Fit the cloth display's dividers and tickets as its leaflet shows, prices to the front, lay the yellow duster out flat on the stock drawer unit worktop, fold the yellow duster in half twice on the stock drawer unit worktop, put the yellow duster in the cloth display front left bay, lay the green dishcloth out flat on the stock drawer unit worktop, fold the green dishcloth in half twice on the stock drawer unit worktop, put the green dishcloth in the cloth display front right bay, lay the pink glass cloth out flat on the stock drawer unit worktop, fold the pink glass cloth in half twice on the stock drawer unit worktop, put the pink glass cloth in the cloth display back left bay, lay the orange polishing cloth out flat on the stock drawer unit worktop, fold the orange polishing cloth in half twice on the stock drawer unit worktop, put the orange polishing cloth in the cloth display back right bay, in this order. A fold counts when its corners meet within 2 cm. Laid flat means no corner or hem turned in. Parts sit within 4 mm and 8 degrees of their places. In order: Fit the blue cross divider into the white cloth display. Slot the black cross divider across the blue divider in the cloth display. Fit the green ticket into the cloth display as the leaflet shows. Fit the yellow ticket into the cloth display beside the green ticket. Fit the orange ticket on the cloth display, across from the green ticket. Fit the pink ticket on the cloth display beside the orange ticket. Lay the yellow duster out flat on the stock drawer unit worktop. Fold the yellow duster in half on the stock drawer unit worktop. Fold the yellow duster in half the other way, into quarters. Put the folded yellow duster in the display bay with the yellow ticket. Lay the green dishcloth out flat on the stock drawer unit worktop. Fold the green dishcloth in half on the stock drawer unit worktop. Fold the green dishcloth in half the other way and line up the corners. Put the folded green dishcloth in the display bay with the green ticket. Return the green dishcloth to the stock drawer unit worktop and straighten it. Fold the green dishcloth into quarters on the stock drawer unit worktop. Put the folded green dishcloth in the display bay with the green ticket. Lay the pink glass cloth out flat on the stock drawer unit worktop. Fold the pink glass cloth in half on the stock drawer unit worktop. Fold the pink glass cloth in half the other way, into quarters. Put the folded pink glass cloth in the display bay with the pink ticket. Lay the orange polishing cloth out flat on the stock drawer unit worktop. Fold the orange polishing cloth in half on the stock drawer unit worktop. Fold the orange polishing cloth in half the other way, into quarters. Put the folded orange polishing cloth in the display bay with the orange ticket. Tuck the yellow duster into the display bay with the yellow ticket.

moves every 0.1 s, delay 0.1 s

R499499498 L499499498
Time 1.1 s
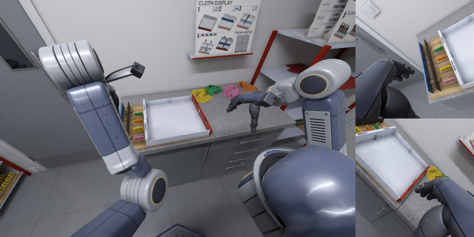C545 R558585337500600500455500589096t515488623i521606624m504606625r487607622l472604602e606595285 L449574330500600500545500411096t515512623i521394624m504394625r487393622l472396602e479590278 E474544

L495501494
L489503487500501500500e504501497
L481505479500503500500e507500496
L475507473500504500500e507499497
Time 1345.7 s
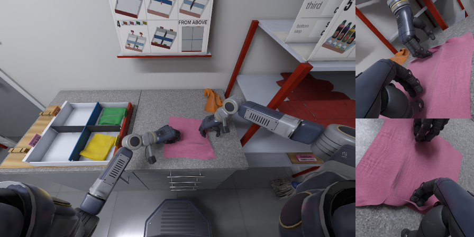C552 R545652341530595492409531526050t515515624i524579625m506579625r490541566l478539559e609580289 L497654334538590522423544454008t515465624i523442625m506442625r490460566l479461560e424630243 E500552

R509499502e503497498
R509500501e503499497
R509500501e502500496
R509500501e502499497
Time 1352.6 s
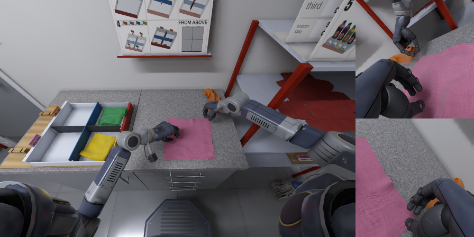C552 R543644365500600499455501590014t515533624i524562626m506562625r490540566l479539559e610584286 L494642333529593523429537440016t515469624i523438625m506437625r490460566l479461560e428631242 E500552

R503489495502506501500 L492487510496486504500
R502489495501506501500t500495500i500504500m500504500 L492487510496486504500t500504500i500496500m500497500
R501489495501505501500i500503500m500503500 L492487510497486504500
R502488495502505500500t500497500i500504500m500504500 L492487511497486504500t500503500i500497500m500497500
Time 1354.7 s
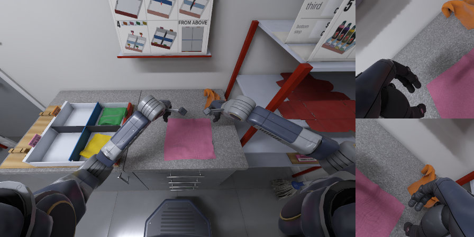C552 R545630354499600506489494599028t514526624i524568625m506568625r490540566l479539559e614585279 L486630353501600506488506401027t515474624i523432625m506432625r490460566l479461560e428619282 E500552

B464482500
L503496493501500501500 B457478500
B456478500
L501500500 B463482500
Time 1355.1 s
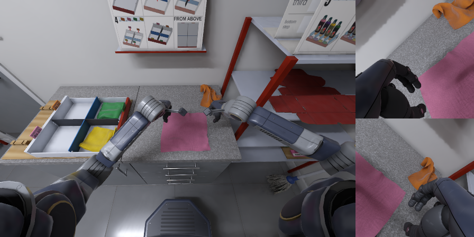C552 R545630354499600507489493599028t514526624i524568625m506568625r490540566l479539559e615585277 L486630353501600507488507401027t515474624i523432625m506432625r490460566l479461560e429619280 E500552

R498502504500500500500 B476488500
hold
hold
hold
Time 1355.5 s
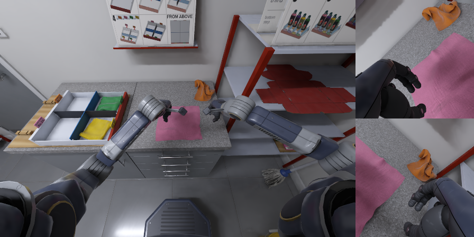C552 R544630356499600507489493599028t514526624i524568625m506568625r490540566l479539559e612586282 L486630355501600507488507401027t515474624i523432625m506432625r490460566l479461560e426619285 E500552

hold
hold
hold
hold
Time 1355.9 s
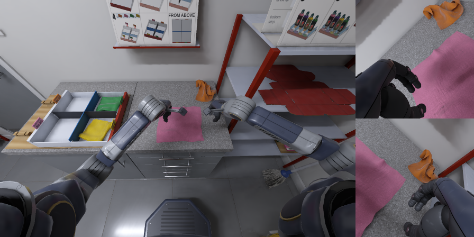C552 R545630354499600507489493599028t514526624i524568625m506568625r490540566l479539559e614586278 L486630353501600506488506401027t515474624i523432625m506432625r490460566l479461560e428619282 E500552

hold
R498500501
hold
R499500498t501499500
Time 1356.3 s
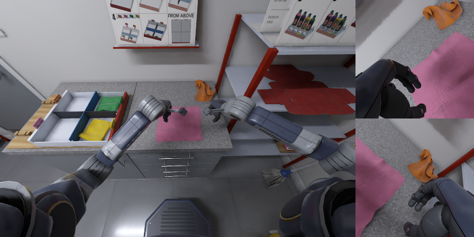C552 R545630354499600507489493599028t514526624i524568625m506568625r490540566l479539559e614586279 L486630354501600506488506401027t515474624i523432625m506432625r490460566l479461560e428619282 E500552

R496503497
R492507497499501500500i500501500m500501500
R487512497498501499500
R484515497498501499500t500499500
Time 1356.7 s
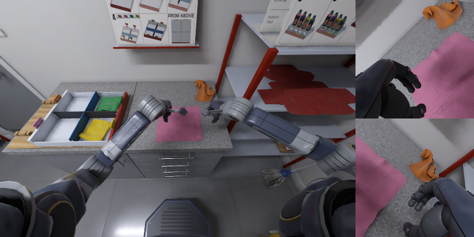C552 R543633354499600506490494599029t515525624i524569625m506569625r490540566l479539559e611588281 L486630354501600506488506401027t515474624i523432625m506432625r490460566l479461560e428619283 E500552

R484515497498501500500
R484515496498501500500t500498500i500501500m500501500
R484515495498501499500
R485516496e489506510
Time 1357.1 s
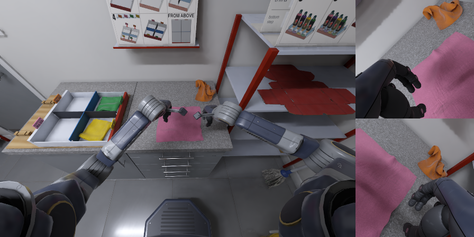C552 R536640352500600502491498600031t515524624i524570625m506570625r490540566l479539559e606592285 L486630353501600506488506401027t515474624i523432625m506432625r490460566l479461560e428619283 E500552

R489517497499501500500
R492519497
R495521498
R497520498
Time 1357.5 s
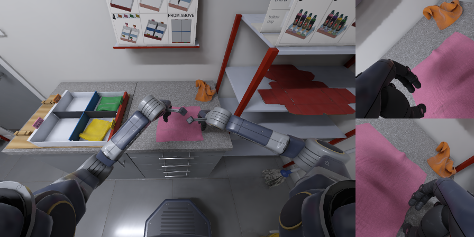C552 R532647351500600501492499600032t515523624i524570625m506570625r490540566l479539559e604595286 L486630353501600506488506401027t515474624i523432625m506432625r490460566l479461560e428619283 E500552

R498516498
R498510499
R499504499
hold
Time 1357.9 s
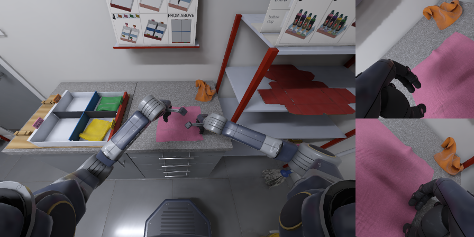C552 R531654351500600501492499600032t515523624i524570625m506570625r490540566l479539559e602599285 L486630353501600506488506401027t515474624i523432625m506432625r490460566l479461560e428619283 E500552

hold
hold
R500500499
R500501499
R500502499
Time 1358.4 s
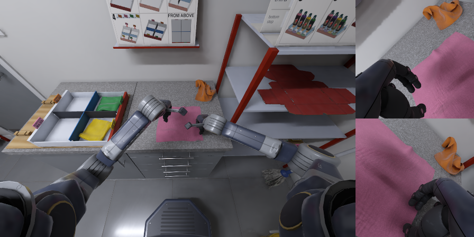C552 R531655351500600501492499600032t515523624i524570625m506570625r490540566l479539559e602599285 L486630353501600506488506401027t515474624i523432625m506432625r490460566l479461560e428619283 E500552

R500502499
R499502499
R499502499
R500502499
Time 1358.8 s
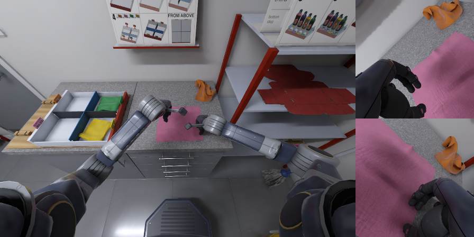C552 R531655351500600501492499600032t515523624i524570625m506570625r490540566l479539559e602599285 L486630354501600506488506401027t515474624i523432625m506432625r490460566l479461560e428619283 E500552

Rt500500501
hold
hold
hold
R500502499t501500500
R500501499
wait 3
R500502499
hold
hold
